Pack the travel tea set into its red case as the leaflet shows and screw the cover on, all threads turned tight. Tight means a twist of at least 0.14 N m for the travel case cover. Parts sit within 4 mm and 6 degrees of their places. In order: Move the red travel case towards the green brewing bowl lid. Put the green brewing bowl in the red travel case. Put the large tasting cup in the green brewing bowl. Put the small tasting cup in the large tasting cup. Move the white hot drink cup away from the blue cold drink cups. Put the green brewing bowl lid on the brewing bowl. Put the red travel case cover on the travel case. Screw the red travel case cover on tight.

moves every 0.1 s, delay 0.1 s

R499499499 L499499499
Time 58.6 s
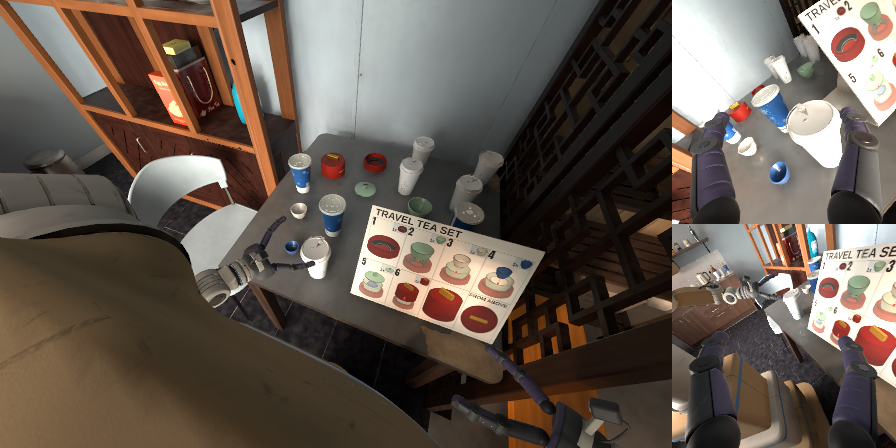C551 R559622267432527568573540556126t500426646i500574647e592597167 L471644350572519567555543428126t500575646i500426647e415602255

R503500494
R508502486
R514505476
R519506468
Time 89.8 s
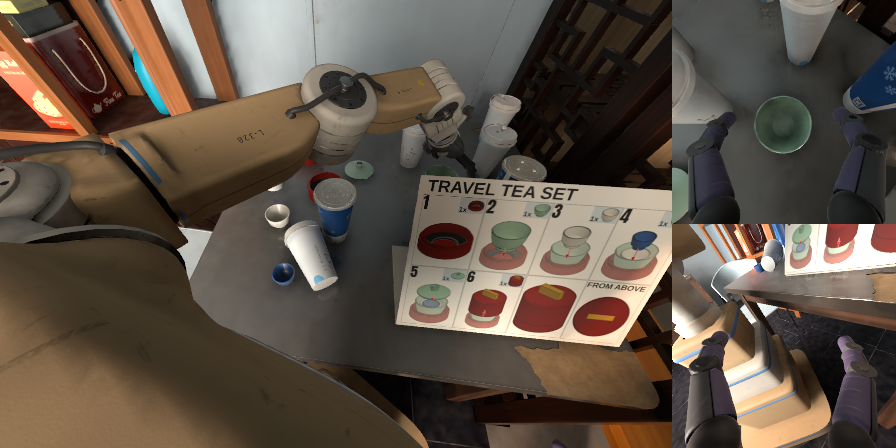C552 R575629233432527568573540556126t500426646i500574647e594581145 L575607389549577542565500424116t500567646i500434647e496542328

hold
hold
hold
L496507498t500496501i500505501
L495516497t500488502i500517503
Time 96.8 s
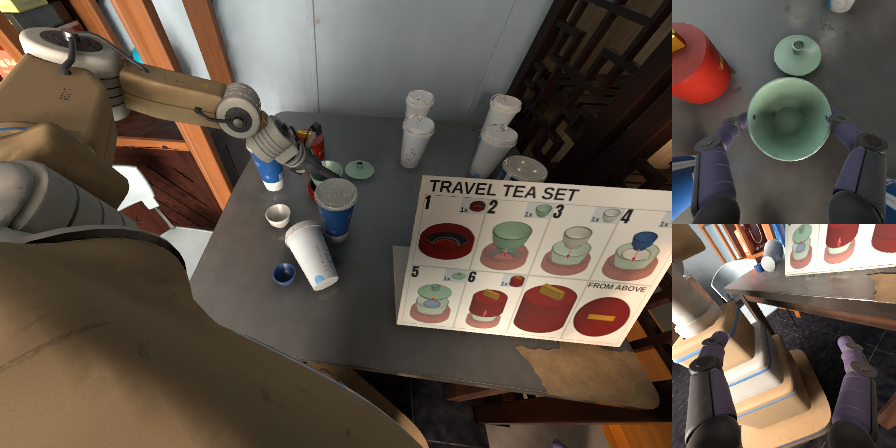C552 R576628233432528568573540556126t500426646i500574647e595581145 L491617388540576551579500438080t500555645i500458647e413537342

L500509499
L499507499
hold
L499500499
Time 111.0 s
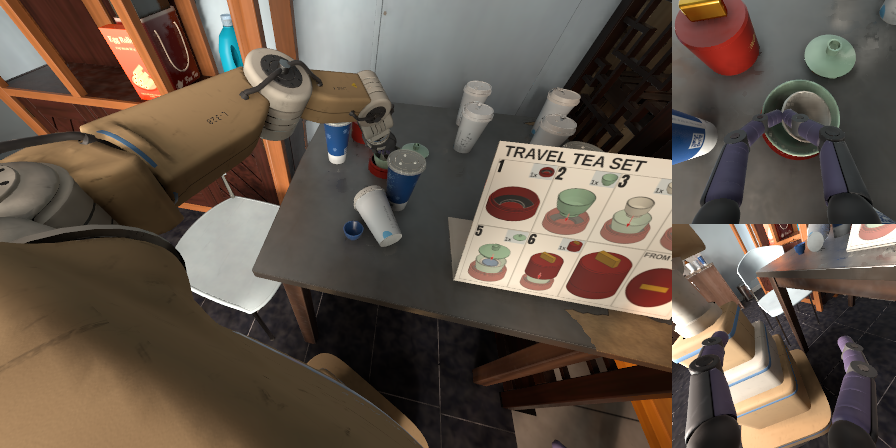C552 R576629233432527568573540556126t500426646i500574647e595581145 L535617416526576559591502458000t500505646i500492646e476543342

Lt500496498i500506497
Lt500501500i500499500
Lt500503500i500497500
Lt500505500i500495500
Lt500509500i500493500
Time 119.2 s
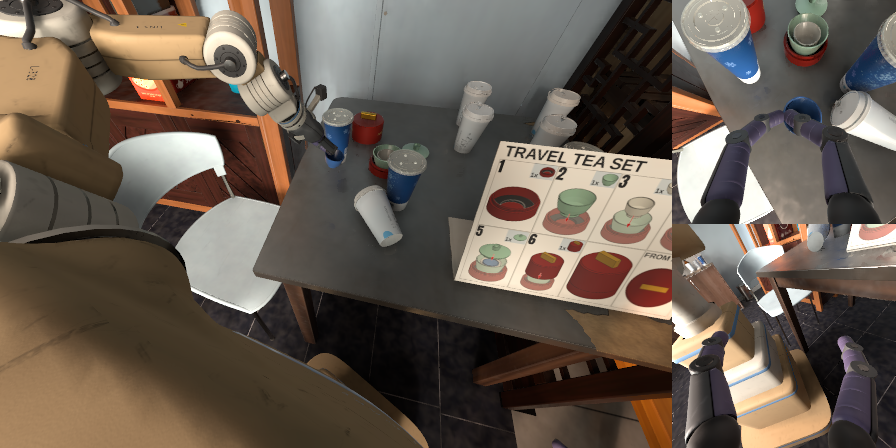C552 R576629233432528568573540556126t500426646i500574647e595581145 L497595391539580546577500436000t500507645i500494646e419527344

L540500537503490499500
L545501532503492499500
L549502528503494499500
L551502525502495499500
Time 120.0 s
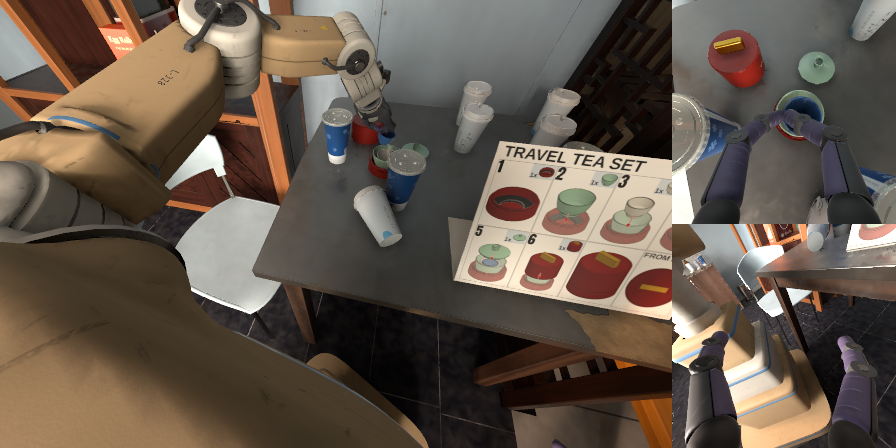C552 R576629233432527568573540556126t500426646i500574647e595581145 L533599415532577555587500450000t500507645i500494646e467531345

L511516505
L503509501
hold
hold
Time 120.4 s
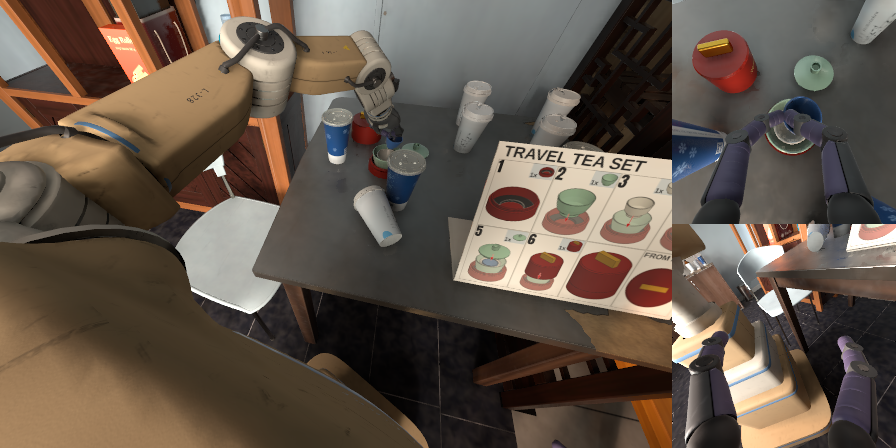C552 R576629233432527568573540556126t500426646i500574647e595581145 L536603416531577556587500451000t500507645i500494646e472535344

hold
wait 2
L498499500
hold
hold
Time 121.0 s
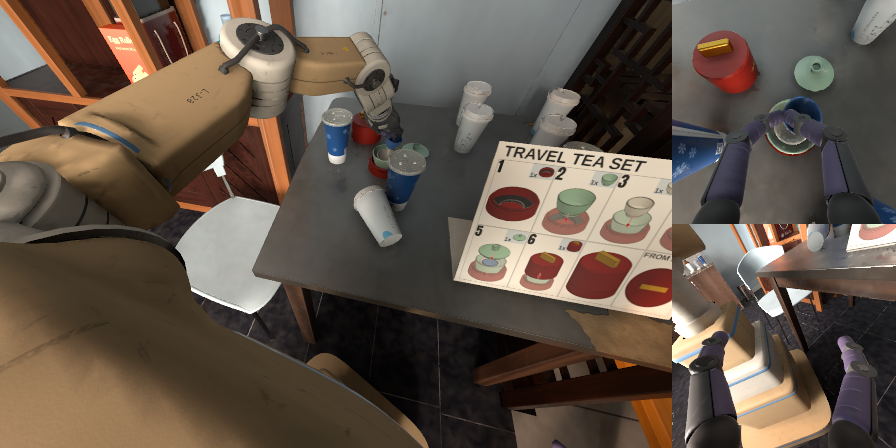C552 R576629233432527568573540556126t500426646i500574647e595581145 L536603416531577556587500451000t500507645i500494646e472535344

hold
L497501497503500504500
L495504496505500508500
L495511497505500509500
L496517497504500507500
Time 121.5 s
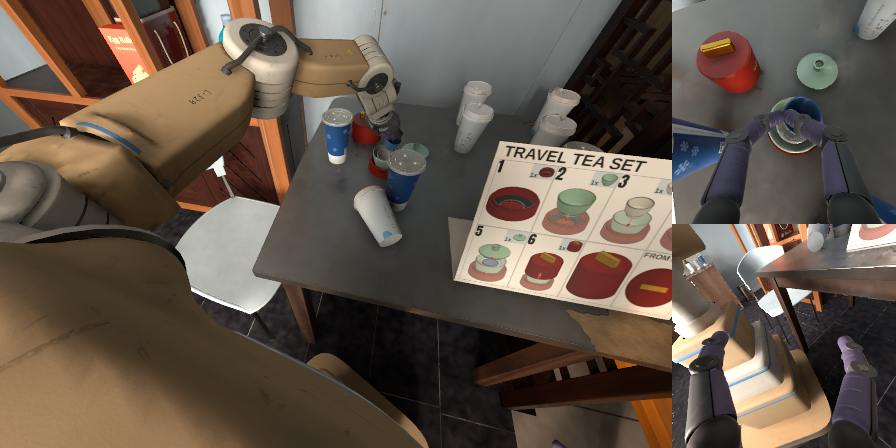C552 R576629233432527568573540556126t500426646i500574647e595581145 L535605416526576560587509451000t500507645i500494646e475536343

L497520498503500504500
L498517499
L498514499
L498511499
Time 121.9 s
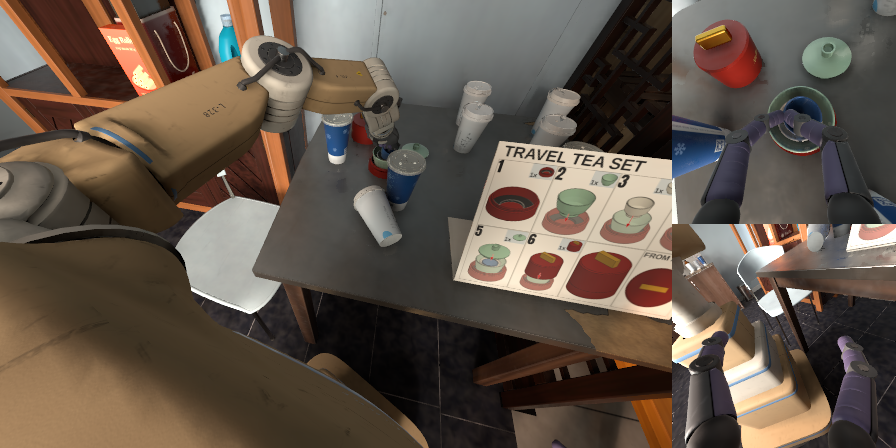C552 R576629233432527568573540556126t500426646i500574647e595581145 L534613416522575562586515451000t500507645i500494646e477541342

L498509499
L499507499
L499504499
hold
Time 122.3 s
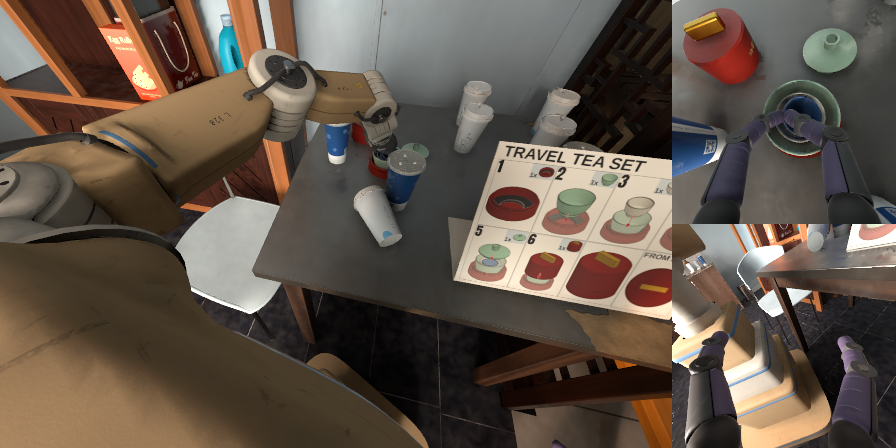C552 R576629233432527568573540556126t500426646i500574647e595581145 L535618415522575562586515451000t500507645i500494646e478544341

hold
hold
hold
L498498499
hold
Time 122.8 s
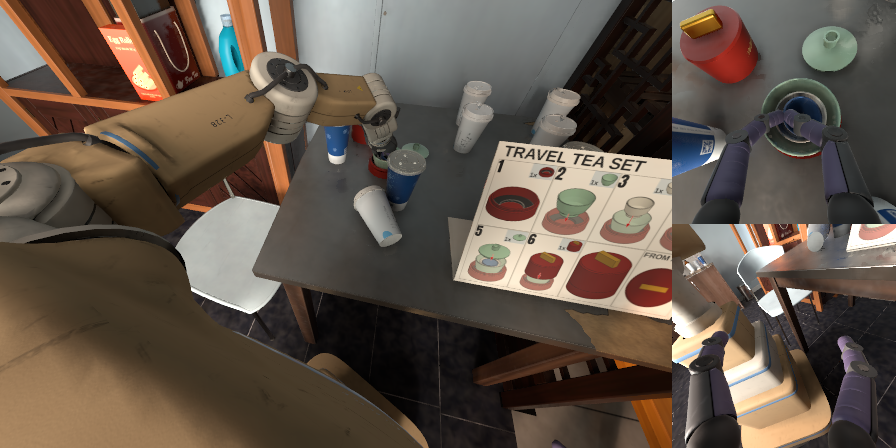C552 R576629233432527568573540556126t500426646i500574647e595581145 L535618415522575562586515451000t500507645i500494646e478544341

L498498499
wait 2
Lt500492496i500511495
Lt500501500i500501500
Lt500502500i500498500
Lt500504500i500496500
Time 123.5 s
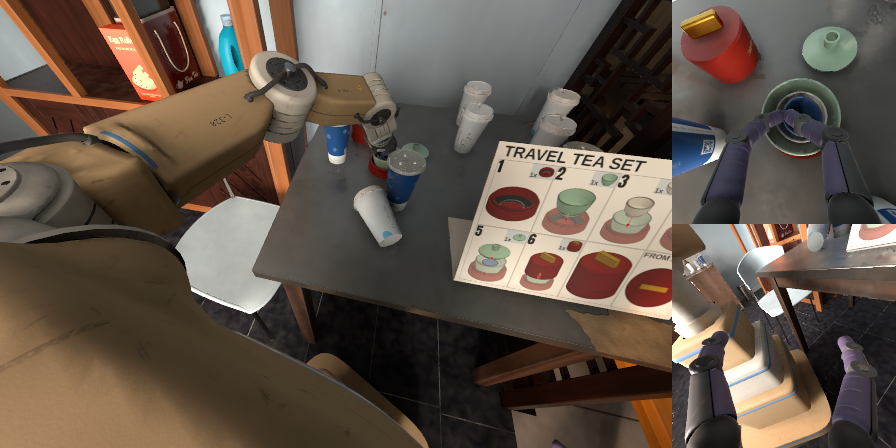C552 R576629233432527568573540556126t500426646i500574647e595581145 L535617415522575562586515451000t500509646i500493646e478544341

Lt500505500i500493500
Lt500505500i500493500
Lt500503500i500493500
Li500494500
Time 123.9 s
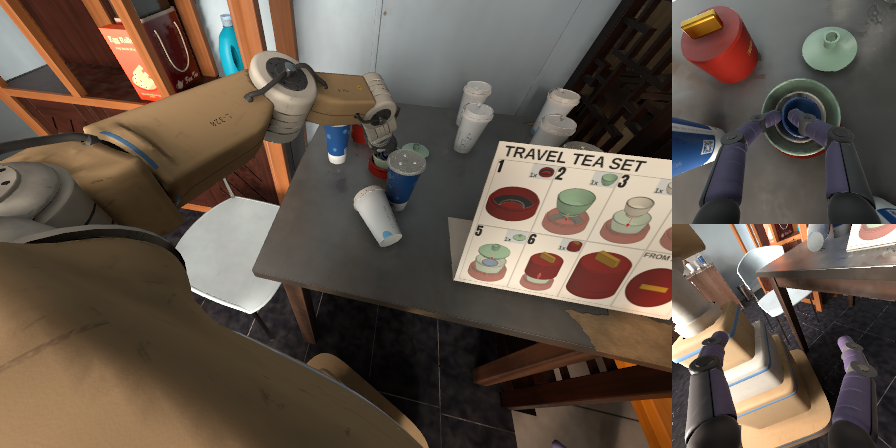C552 R576629233432527568573540556126t500426646i500574647e595581145 L535617415522575562586515451010t500514646i500488646e478544341

L497496500499500499500i500495501
L496492501498500497500i500498501
L497490500497500494500i500501501
L500491498496500493500i500503500
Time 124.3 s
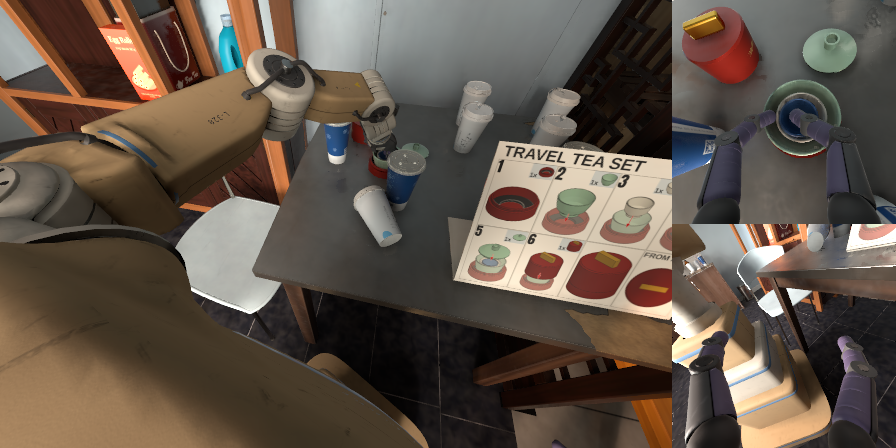C552 R576629233432527568573540556126t500426646i500574647e595581145 L534616416524576561586512451016t500515646i500483647e475542343

L504494496496500494500
L506498495497500494500
L504502496498500495500
L500504498
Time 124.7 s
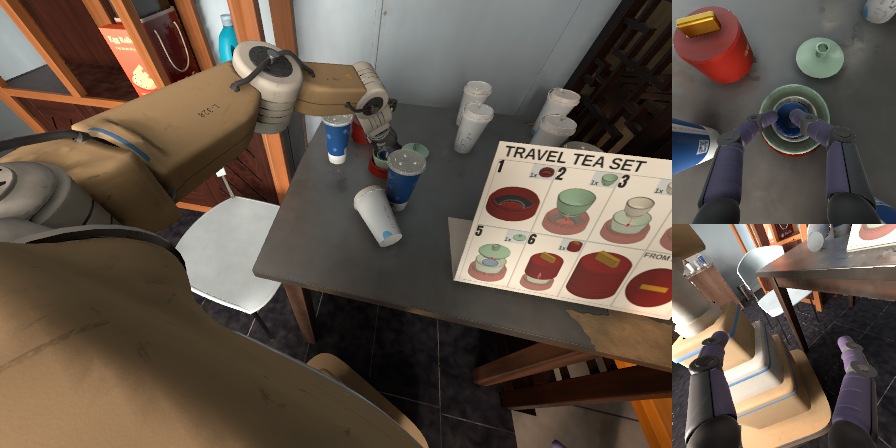C552 R576629233432527568573540556126t500426646i500574647e595581145 L537614414531576557587501451013t500515646i500485647e472542344

L498505500
L497505500
L499504499
L503502498
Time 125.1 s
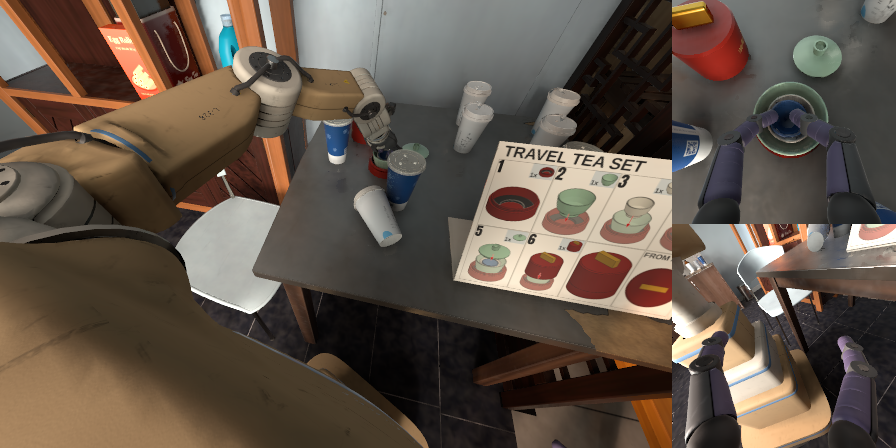C552 R576629233432527568573540556126t500426646i500574647e595581145 L536617414532576557587500451013t500515646i500485647e473543344

L504501498
L503501498
L501501498
L501500498
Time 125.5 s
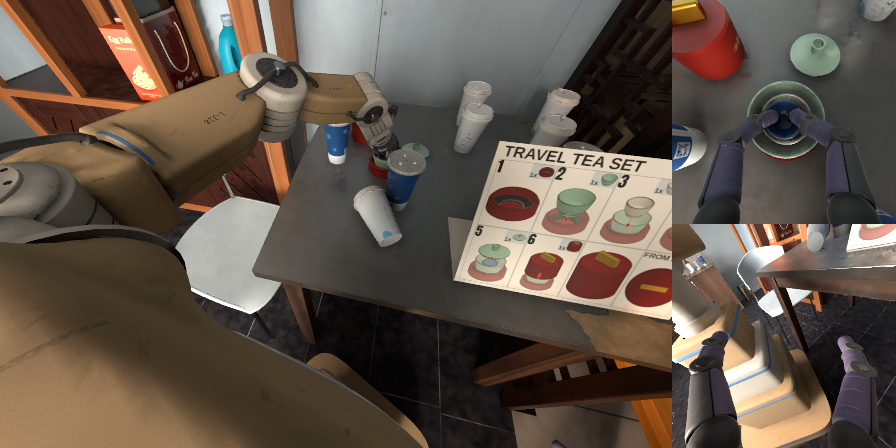C552 R576629233432527568573540556126t500426646i500574647e595581145 L538618414532576557587500451012t500515645i500486646e475544343

L500497498t500500501
L499491498
L498484499
L498478499
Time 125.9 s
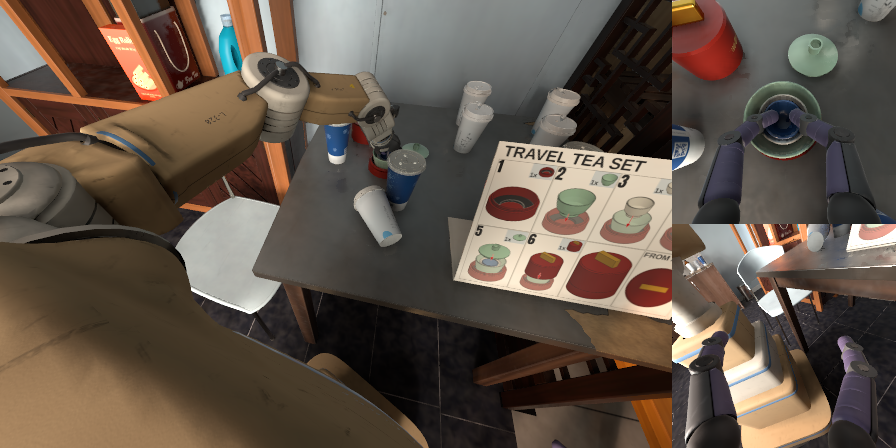C552 R576629233432527568573540556126t500426646i500574647e595581145 L539616414532576557587500451012t500514646i500486646e474542343

L498476500
L498477500499500500500
L499483499
L499491499
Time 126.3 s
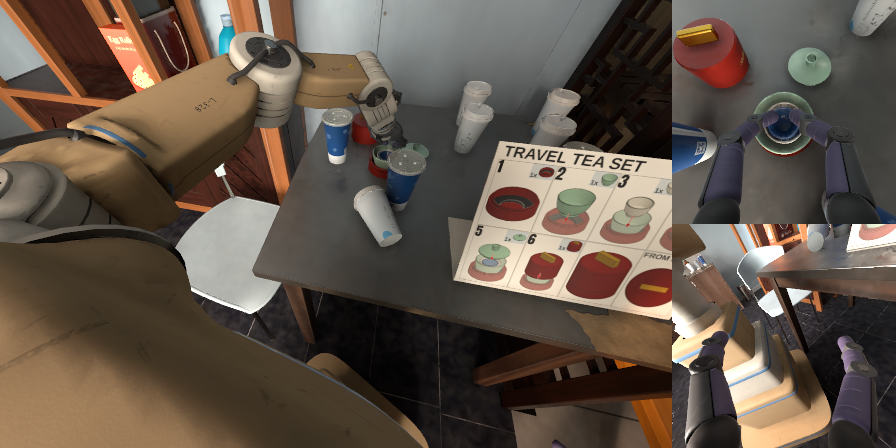C552 R576629233432527568573540556126t500426646i500574647e595581145 L539607414532576556587500451012t500514646i500486646e473537343

hold
hold
R499501497496499498500 L497486499t500512500i500488500
R499503494492498497500 L494472498498500499500t500524500i500476500
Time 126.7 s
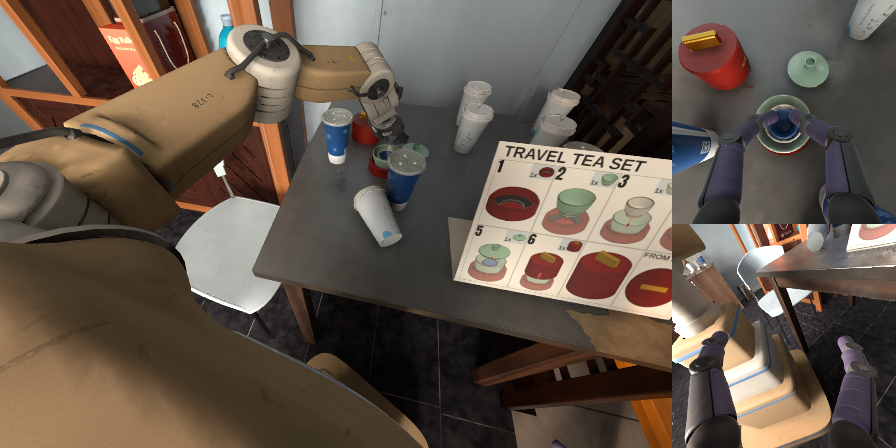C552 R576629232432528568573540556126t500426646i500574647e595580145 L539606414532577556587500451012t500515646i500486646e473536343

R499505491489497496500 L485465496493497496500t500534499i500466500
R500507490486496495500 L475466494488494494500t500528499i500470500
R500508489484495494500 L469470492485493493500
R499508489484495494500 L467477492483492494500t500507500
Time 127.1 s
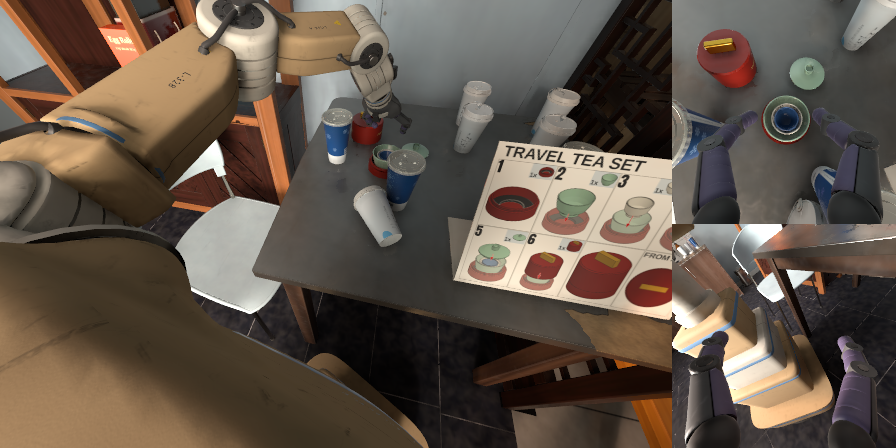C552 R576632229431543558573545552126t500426646i500574647e599577146 L532593412534580549589489456081t500550646i500452647e463527346

R499508488483495494500e516490509 L466483492482491494500
R500509488483495494500e519488512 L467489491483492494500
R500509488483495494500e519490515 L467494491483492494500
R500508488484495495500e516494516 L467497492483491495500
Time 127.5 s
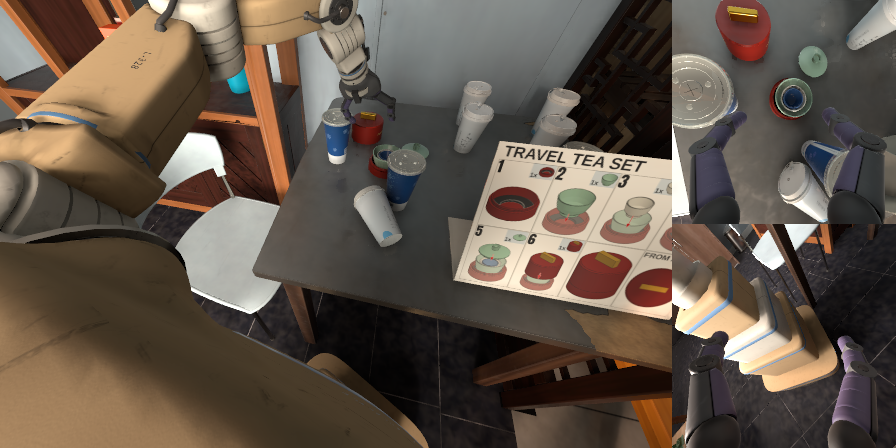C552 R576637223432561541573551545126t500426646i500574647e606572150 L519586408537587533592472472090t500554646i500447647e453523347

R500508489485495495500e514498518 L467499492482491496500
R500507490486495495500e512500518 L467500491482491496500
R500506491488496496500e509502517 L467503491482491497500
R500504493490497497500e506503514 L467505491483491497500e503498499
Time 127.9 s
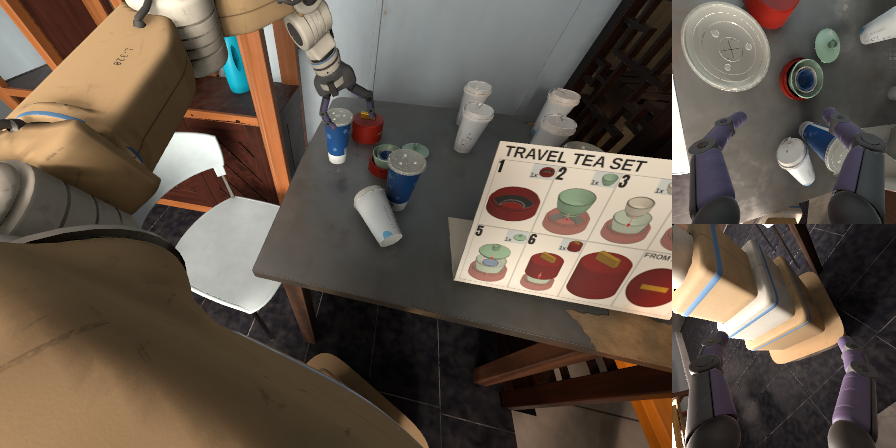C552 R577641219435572522574555539126t500426646i500574647e610571156 L506587405539591516592462492090t500554646i500447647e450523347

R500502496 L469506490483491498500e505499500
L471506491485492499500e508502501
L476506492487493499500e511505500
L482505493490495499500
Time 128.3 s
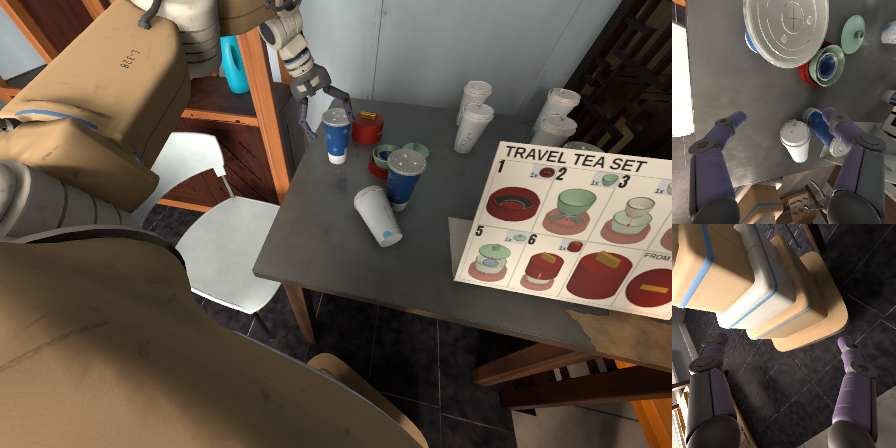C552 R577643217436575515574556537126t500426646i500574647e611572158 L494589402541591500590459513090t500554646i500447647e451523347

L490503495
hold
hold
hold
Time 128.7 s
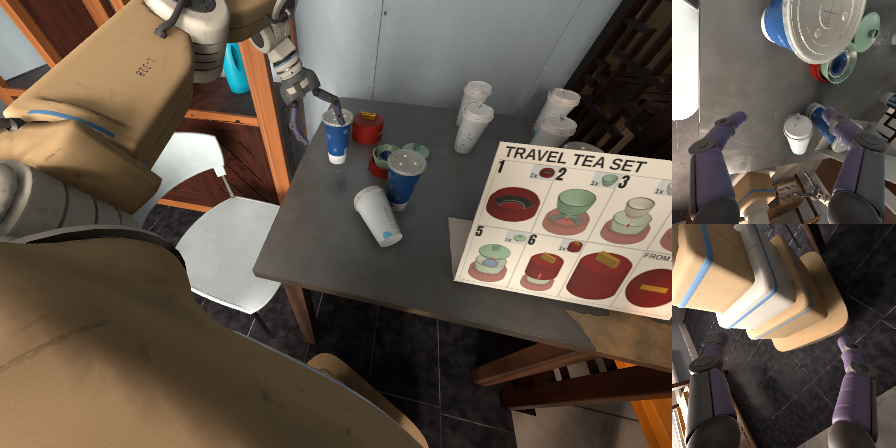C552 R577643217436575515574556537126t500426646i500574647e611572158 L490591401542591495590460519090t500554646i500447647e452524347

hold
hold
R499499498 L500500497
hold
L499499497
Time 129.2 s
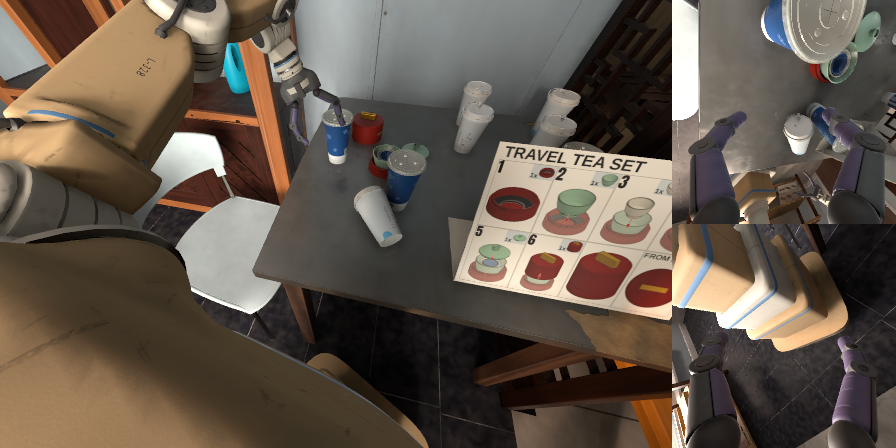C552 R577643217436575516574556537126t500426646i500574647e611572157 L491591400542591495590460518090t500554646i500447647e452525347

hold
hold
B499499500
B498494501
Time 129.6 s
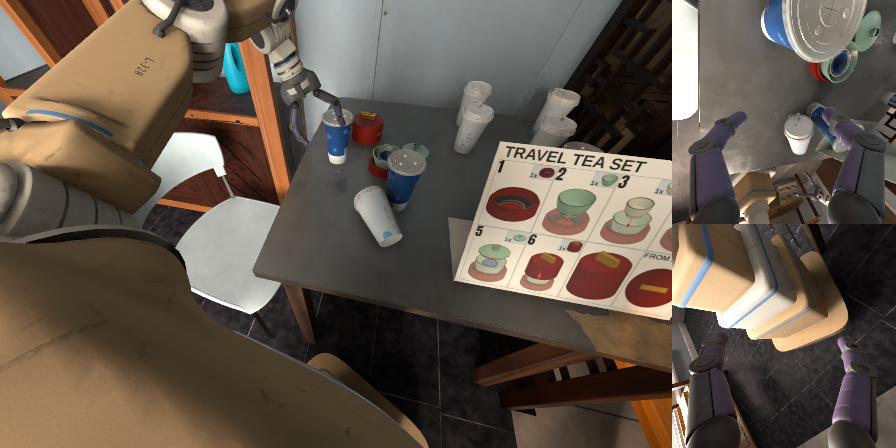C552 R577643217436575516574556537126t500426646i500574647e611572157 L490591400542591495590460518090t500554646i500447647e452524347

B496483503
B494470505
R502500497500500500500 B492459507
B490451509
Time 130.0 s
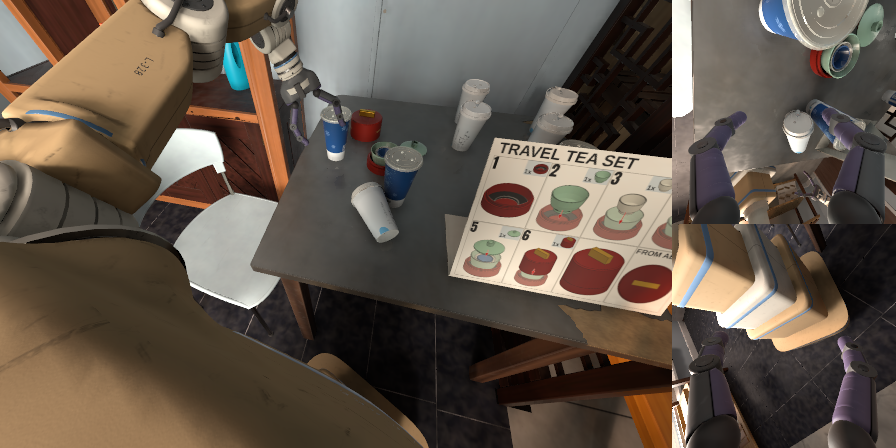C552 R577643216436575515574556537126t500426646i500574647e614572155 L491591400542591495590460519090t500554646i500447647e454524345

B488444510
B487440510
B488440510
B489443509
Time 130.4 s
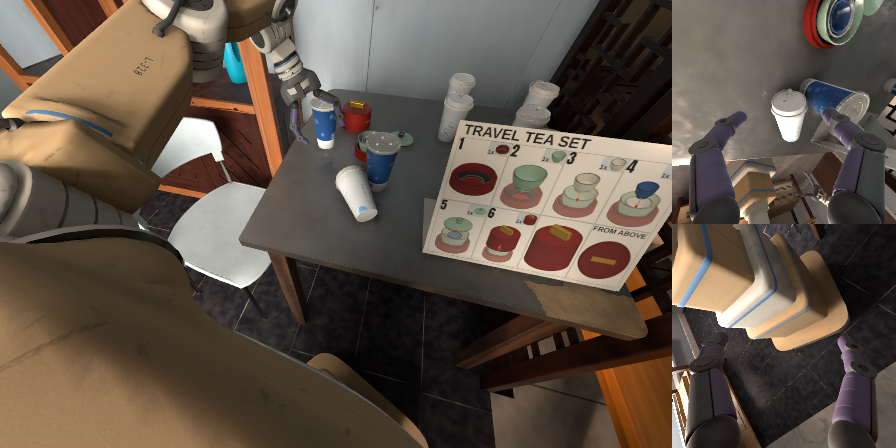C552 R577643217436575515574556537126t500426646i500574647e614572156 L490591400542591495590460518090t500554646i500447647e453524345

B489447509
B490456507
R498498500 B493466505
B495478504
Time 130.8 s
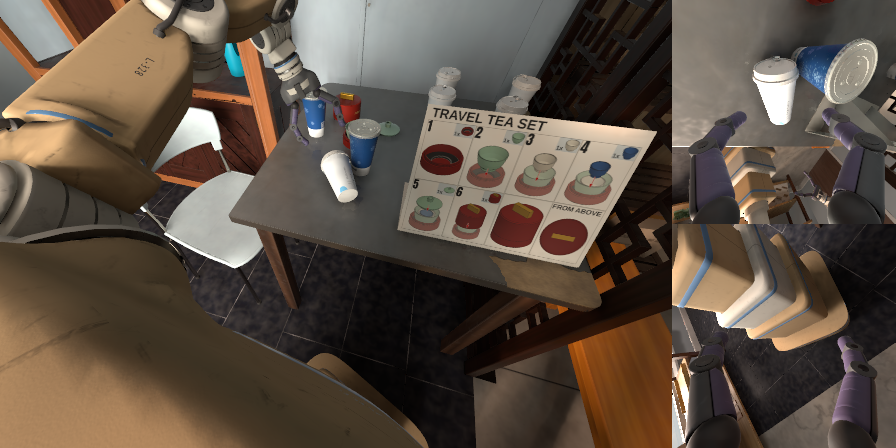C551 R577643217436575515574556537126t500426646i500574647e612572158 L490591401541591495590460518090t500554646i500447647e452525347

B498490502
L498500500
hold
hold
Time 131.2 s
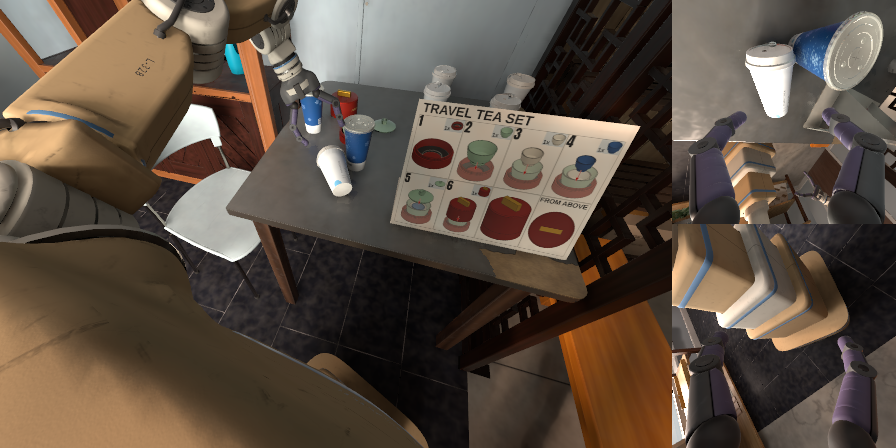C552 R577643217436575515574556537126t500426646i500574647e611572158 L490592400542591495590460519090t500554646i500447647e452525348

L500497497500500500500
hold
hold
hold
